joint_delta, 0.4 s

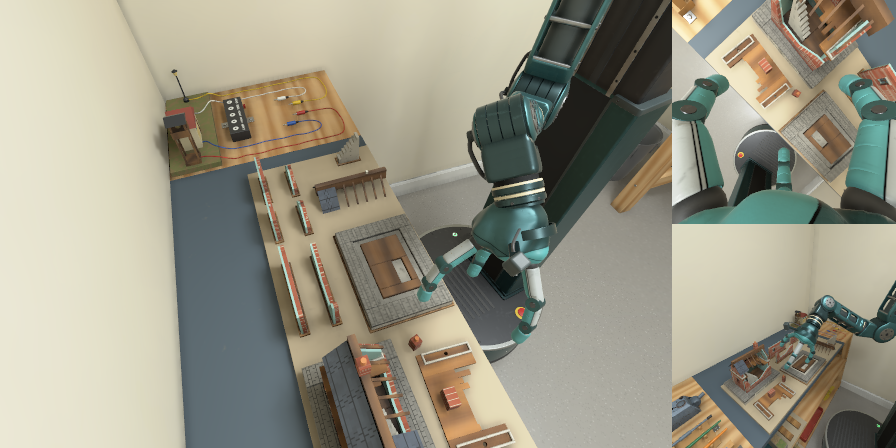R joints -29 7 114 37 -82 106, 437 267 203, 40 20 -89, 21 -97 -12, 136, tips 0 -76 153, 66 38 153, -66 38 153. Torso joints 799. Base. Camera 707 403 705, -24 -55 -80, -90 44 -4

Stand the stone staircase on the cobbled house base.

R610508413531386248473t500511500i485492500m515492500 B500500500
